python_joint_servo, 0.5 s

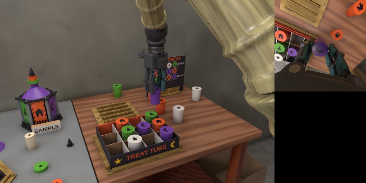R joints 141 3 -62 114 44 -52 -45, 456 -674 965, 0 0 -100, -67 -75 1, 47. Torso joints 535. Base. Camera 288 124 1302, 27 -87 -40, -96 -29 -1
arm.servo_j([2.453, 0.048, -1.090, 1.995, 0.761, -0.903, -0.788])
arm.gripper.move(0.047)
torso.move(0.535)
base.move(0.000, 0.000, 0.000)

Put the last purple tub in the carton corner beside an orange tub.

arm.servo_j([2.364, -0.091, -1.087, 2.018, 0.893, -0.989, -0.407])
arm.gripper.move(0.041)
